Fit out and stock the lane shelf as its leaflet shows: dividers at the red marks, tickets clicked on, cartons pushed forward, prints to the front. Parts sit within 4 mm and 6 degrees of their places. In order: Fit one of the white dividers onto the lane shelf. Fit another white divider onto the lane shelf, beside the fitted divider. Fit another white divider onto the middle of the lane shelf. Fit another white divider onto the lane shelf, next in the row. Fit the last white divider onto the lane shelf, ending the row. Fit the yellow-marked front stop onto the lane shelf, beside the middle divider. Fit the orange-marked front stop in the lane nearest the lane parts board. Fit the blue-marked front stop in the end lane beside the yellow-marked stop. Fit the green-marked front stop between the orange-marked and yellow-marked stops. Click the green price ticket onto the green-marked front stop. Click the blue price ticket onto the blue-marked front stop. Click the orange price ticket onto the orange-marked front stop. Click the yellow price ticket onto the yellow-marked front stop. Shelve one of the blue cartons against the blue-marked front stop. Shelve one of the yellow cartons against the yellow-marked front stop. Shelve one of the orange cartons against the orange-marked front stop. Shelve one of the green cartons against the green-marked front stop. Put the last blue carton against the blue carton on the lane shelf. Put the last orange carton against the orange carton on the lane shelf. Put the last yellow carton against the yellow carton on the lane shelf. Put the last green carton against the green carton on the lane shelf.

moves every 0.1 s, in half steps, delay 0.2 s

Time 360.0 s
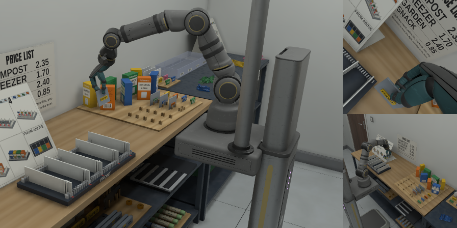C522 R442634625527596489414529542000t512532604i517545604m504544603e529560619

R504538328499496522500
R513550332497496523500
R520562337492494523500
R526570343491494522500
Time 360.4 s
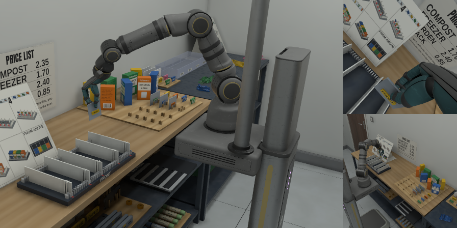C522 R440639598516598491411519542000t512532604i517545604m504544603e529560610

R529574356491494520500
R530570369489494519500
R525558395491496516500
R520542424493496512500
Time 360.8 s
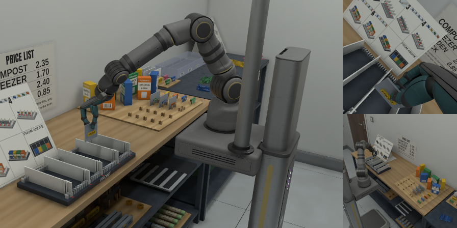C522 R444650574505599488408510538000t512532604i517545604m504544603e528563600

R513524455
hold
hold
hold
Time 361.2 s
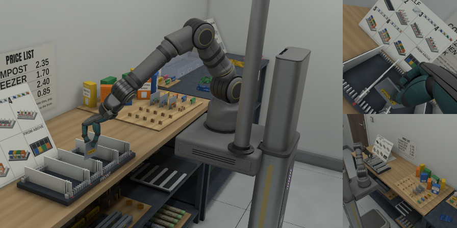C522 R446657562499599484407505536000t512532604i517545604m504544603e529566594

R499500502
hold
R499500502
R500508504499498497500
R500518504496496494500
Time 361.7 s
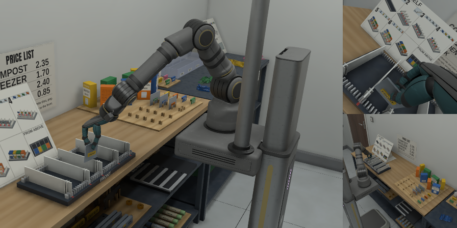C522 R446657561499599484407505536000t512532604i517545604m504544603e529566594

R500522504
R501520503
R501516503
R501514503
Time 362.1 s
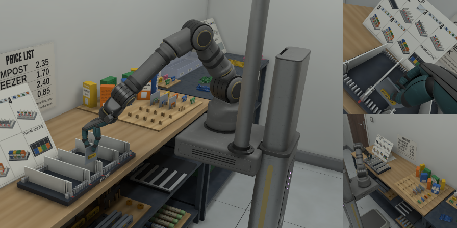C522 R446660561502598483406508534000t512532604i517545604m504544603e527567594

R502512505
R501508507
R500504504505500498500
R498504499511500494500
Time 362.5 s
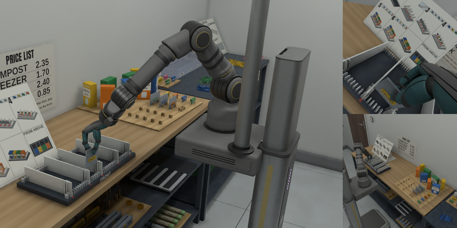C522 R447662561502598482406508534000t512532604i517545604m504544603e527567594

R496504494517500492500
R496506494519500491500
R498504495514500493500
hold
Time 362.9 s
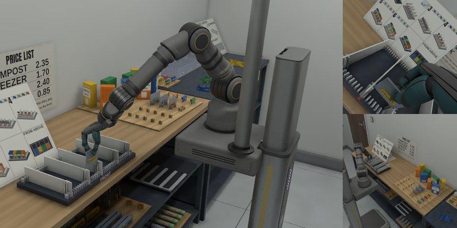C522 R446663561506599490407509535000t512532604i517545604m504544603e525569592

hold
hold
hold
hold
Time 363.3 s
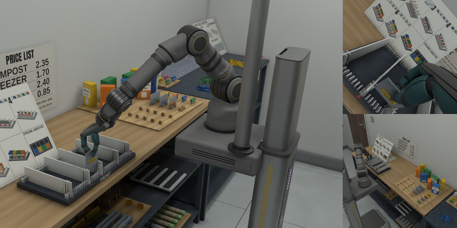C522 R446663561507599493407509535000t512532604i517545604m504544603e524571591

hold
hold
R500498504
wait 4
R500512500
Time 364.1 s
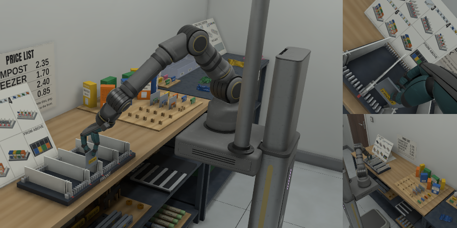C522 R446663561507599493407509535000t512532604i517545604m504544603e524570592

R498524499
R498536499
R498540499
R500540500
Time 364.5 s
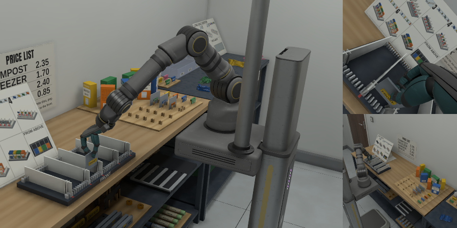C522 R446666561507599493407509535000t512532604i517545604m504544603e523572590

R502538501
R502532501
R501526503
hold
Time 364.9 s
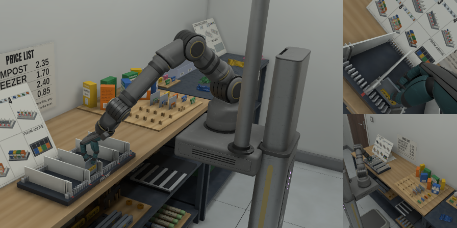C522 R446672560508599493407509535000t512532604i517545604m504544603e522575588

hold
hold
hold
hold
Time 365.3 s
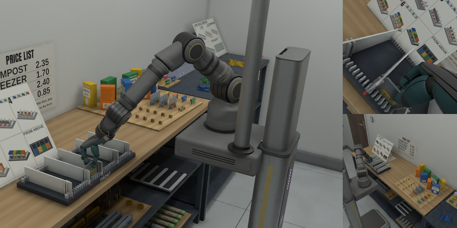C522 R446674560507599493407509535000t512532604i517545604m504544603e521576588

Rt499488500i500509500m500512502
Rt499485499i499509500m500512501
Rt499485498i499509499m501512500
Rt499492499i500505500m500504501
Rt500501500i501500501m500499501
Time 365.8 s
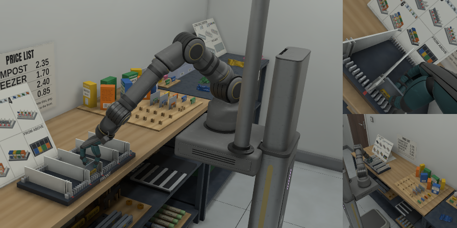C522 R446674560507599493407509535021t511521603i517553604m504555604e521576588

Rt500504502i501498502m499497502
Rt500505501
Rm500498500
hold
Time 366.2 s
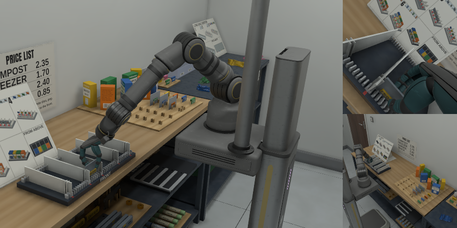C522 R446674560507599493407509535019t511521604i518553605m504554606e521576588

Rm500499500
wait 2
R499482502
R499462506
R494438524502500496500
R488420547501502494500
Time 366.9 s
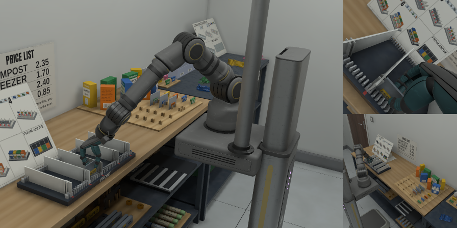C522 R446673560507599493407509535017t511523604i518552605m504552605e522575588

R478412582503504488500
R471410614503504484500
R465410637503506482500
R464414650502506481500
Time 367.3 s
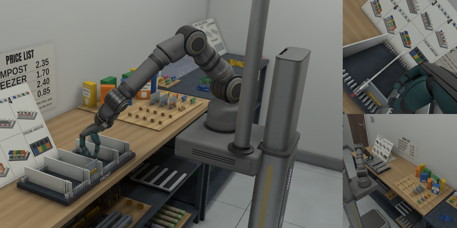C522 R444662568511599494408512537017t511523604i518552605m504552605e523569597

R468420656502506481500
R474428661499506482500
R481438666497504481500
R488448671494504482500
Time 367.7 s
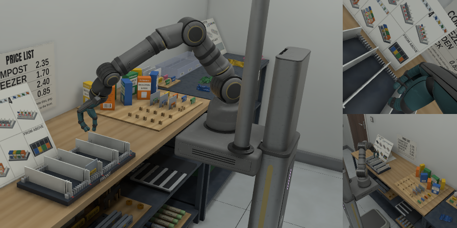C522 R439649591520598494411521540017t511523604i518552605m504552605e523565609

R497458675494504484500
R502466677493504486500
R511472677491502490500
R519478678491502492500
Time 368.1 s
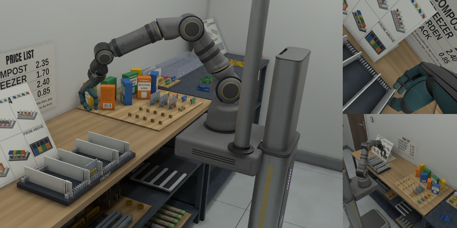C522 R438641617529595491414530541017t511523604i518552605m504552605e522564619

R528482678489502495500
R535488678490502498500
R542492675488500502500
R550496674490500502500
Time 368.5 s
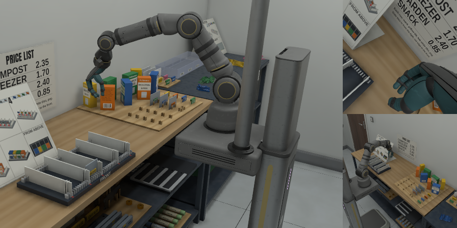C522 R441637644533593486416536540017t511523604i518552605m504552605e523564630

R559500671491500505500
R565504667494502508500
R573508664495502511500
R579512660496502514500
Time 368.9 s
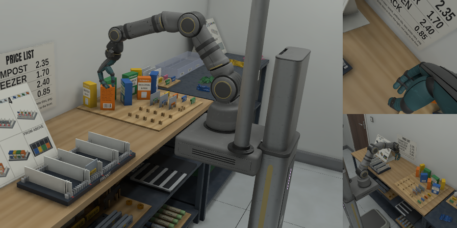C522 R448637670532593481415537538017t511523604i518552605m504552605e526565640

R588518655498502514500
R594522651502502516500
R600524647506502518500
R605530641507502518500
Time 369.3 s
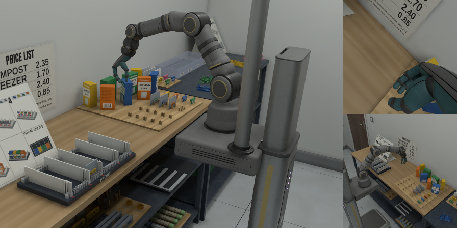C522 R460639695525594479413531539017t511523604i518552605m504552605e532567650

R609538636510502517500
R614544630511504516500
R618554620513504514500
R620562615515506515500
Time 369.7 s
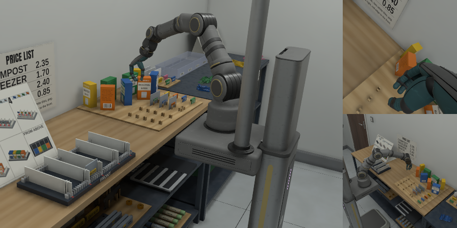C522 R476644717515597482411522540017t511523604i518552605m504552605e539569659

R623570605518506514500
R622574600518506514500
R617574592519506512500
R608570583518504510500
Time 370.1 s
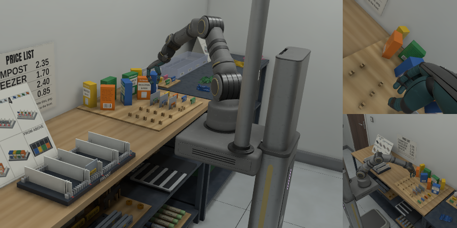C522 R495654734507599489411511544017t511523604i518552605m504552605e549573667

R587556566516504509500
R565542547
R538524527507502505500
R520512515
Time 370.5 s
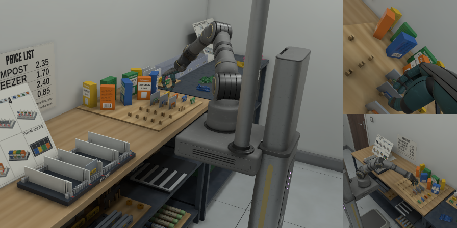C522 R511664747501600498412502547017t511523604i518552605m504552605e558580674

hold
hold
hold
hold
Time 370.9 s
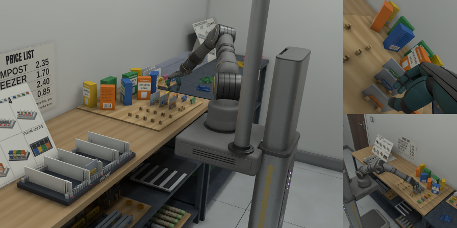C522 R514666750500600500412500547017t511523604i518552605m504552605e559581675

hold
hold
R497500497
hold
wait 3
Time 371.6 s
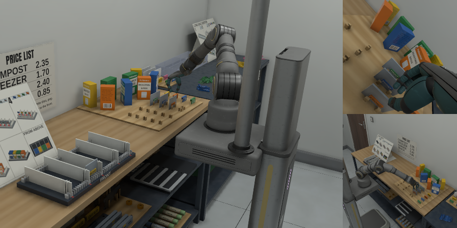C522 R514666749500600500412500547017t511523604i518552605m504552605e559581675

R498512499501500498500
R497526497
R497540497
R497548497
R498546499
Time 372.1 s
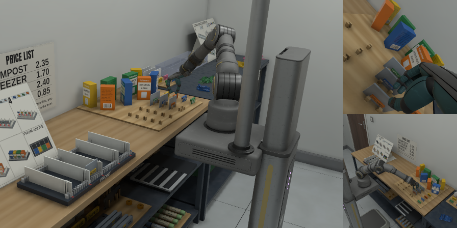C522 R514669749501600500412500547017t511523604i518552605m504552605e559582676

R498540499
R500528500
hold
hold
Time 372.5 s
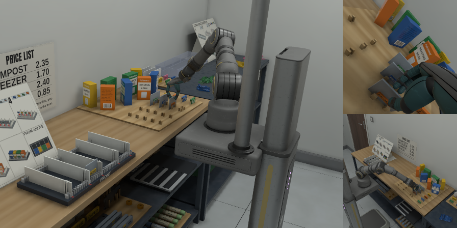C522 R514676749501600500412500547017t511523604i518552605m504552605e560586678

hold
hold
Rt501505500i500494500m500494500
Rt501510500i500491499m500492498
hold
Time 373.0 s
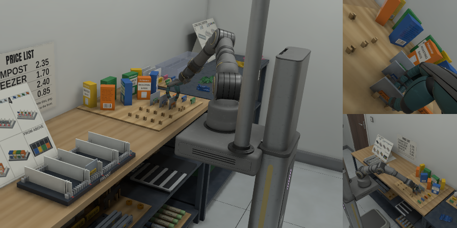C522 R514677749501600500412500547015t511524604i518551605m504551606e560586678

hold
Rt500504500
Rt500505500i500497499m500497500
Rt500507499m500496500
Rt501508498i499495498m500495499
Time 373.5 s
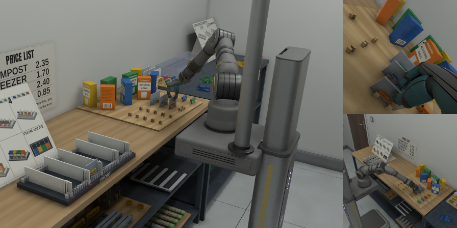C522 R514677749501600500412500547001t512531605i518545605m504545604e560586678

Rt501509497i499495498m500495498
Rt501510496i499494497m500495496
Rt501511495m501495495
hold
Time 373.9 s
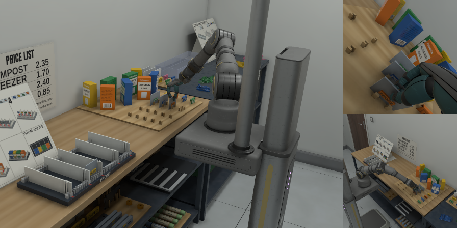C522 R514677749501600500412500547000t512532605i517544604m503544605e560586678

hold
hold
R498482499
R498464499
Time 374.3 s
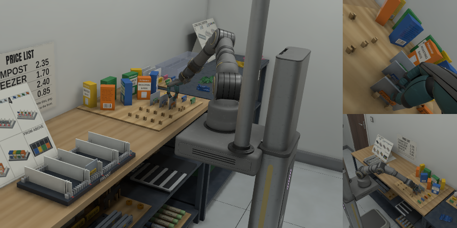C522 R514677749501600500412500547000t512532604i517544604m504544603e560586678

R498450499
R498448499
R500462500
hold
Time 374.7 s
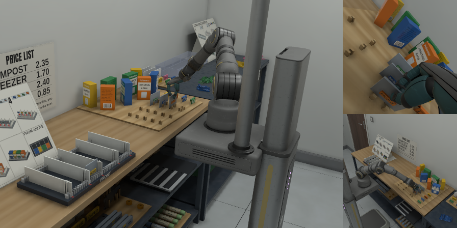C522 R514672749501600500412500547000t512532604i517544604m504544603e559583676

R500490500
hold
hold
hold
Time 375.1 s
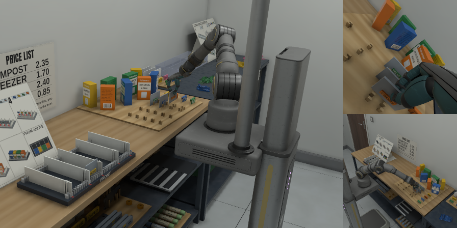C522 R514668749501600500412500547000t512532604i517544604m504544603e559582675

R498484499
R498470499
R498458499
R500456500
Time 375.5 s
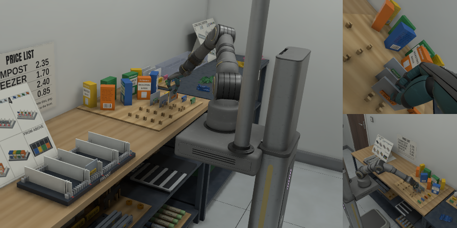C522 R514666749501600500412500547000t512532604i517544604m504544603e559581675

R500466500
hold
hold
hold
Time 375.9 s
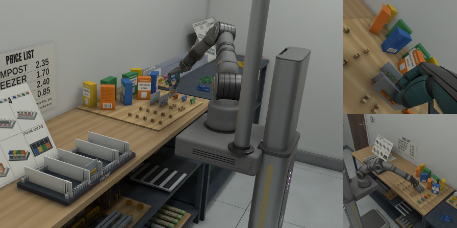C522 R514661749501600500412500547000t512532604i517544604m504544603e559578673

hold
hold
B500495500
B501483498
B501470497
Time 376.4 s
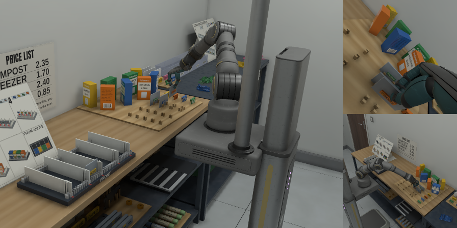C522 R514661749501600500412500547000t512532604i517544604m504544603e559578673

B501464496
B501469497
B501483498
hold
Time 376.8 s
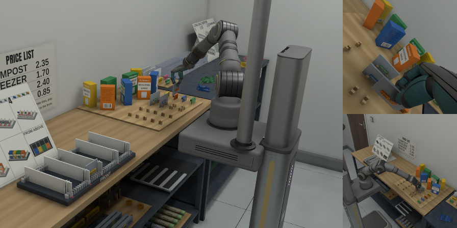C522 R520661761501600500412500548000t512532604i517544604m504544603e565578685

hold
hold
hold
hold
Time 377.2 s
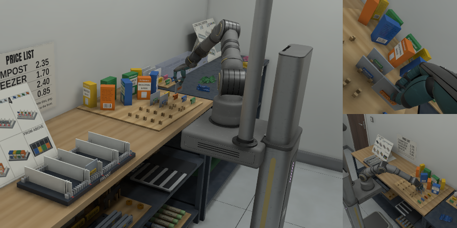C522 R521660763501600500412500548000t512532604i517544604m504544603e565578686

hold
R487488490498500499500
R473476477495500496500
R447456456492500492500
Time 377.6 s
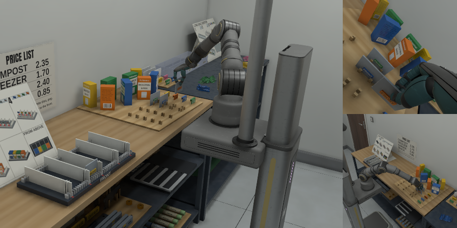C522 R521660763501600500412501548000t512532604i517544604m504544603e565578686

R427438438490500489500
R406422420486498487500
R395414409485498485500
R390416396484498482500
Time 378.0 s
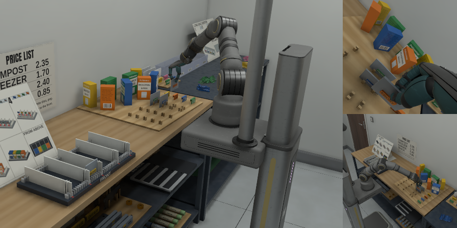C522 R511652755505600495412507548000t512532604i517544604m504544603e559572680

R389420389486500483500
R389430378488502482500
R392440371491502481500
R396452362494502482500
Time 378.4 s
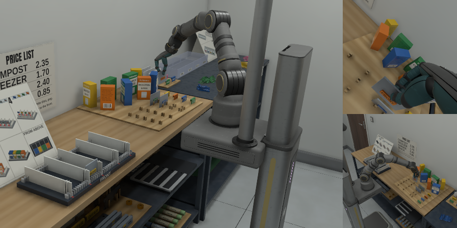C522 R494640738514598488413518546000t512532604i517544604m504544603e550565670

R400458357496502483500
R407464351499502487500
R413470347503504488500
R420476342506504492500
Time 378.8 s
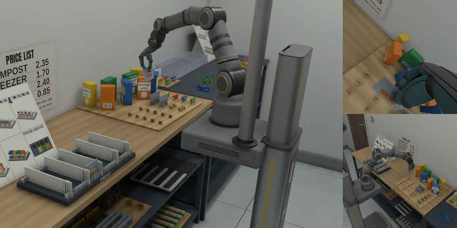C522 R479633716523596485416527547000t512532604i517544604m504544603e544561660

R428480338507502494500
R437486333508502497500
R444492332508502501500
R452498329508500506500
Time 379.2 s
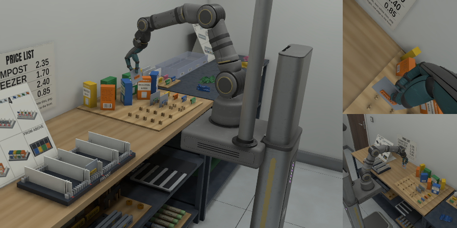C522 R467629692527596488418529549000t512532604i517544604m504544603e543558649

R459504328507500509500
R468510325506498511500
R477516325504498515500
R489524323501496518500
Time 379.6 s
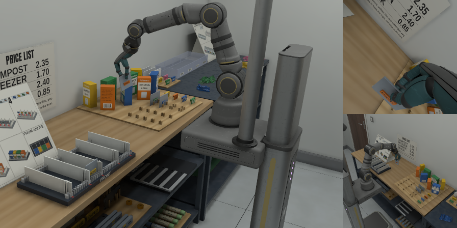C522 R459630665523597492417524551000t512532604i517544604m504544603e545555640

R499532325498496519500t500502500i501500500m499500502
R510542330496494520500t500503501i501499501m498501503
R516552335493494521500t500504500i502499501m498500503
R526568343489492521500t501506499i501497500
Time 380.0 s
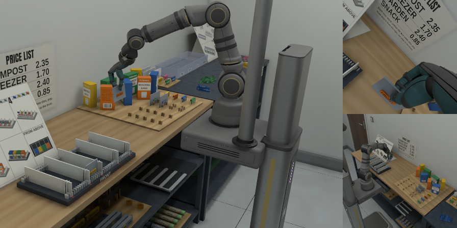C522 R458634638514599494414515549001t512531605i518545605m503545605e548554634

R532582350487492520500t501508498i500496499m500497499
R536590365486492518500t501508497i498495497m502496496
R536588381485492515500
R532572405488494512500t500501498i498499498m502499497
